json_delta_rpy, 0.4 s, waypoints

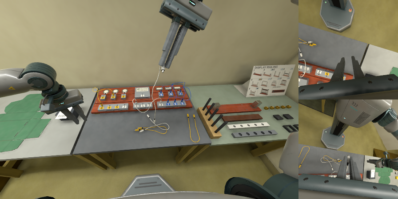R 438 -80 527, -34 36 -87, 2 93 38, 10. L 434 321 242, 0 0 -100, -42 91 0, 26. Base. Camera 135 -5 682, 68 -5 -73, -8 -100 0

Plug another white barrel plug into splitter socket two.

{"right": {"position": {"x": 0.1, "y": -0.1, "z": -0.1}, "grip": 0.00}, "left": {"position": {"x": -0.1, "y": 0.0, "z": 0.1}}, "base": {"forward": 0.0, "left": -0.1, "turn_left": 0.0}}
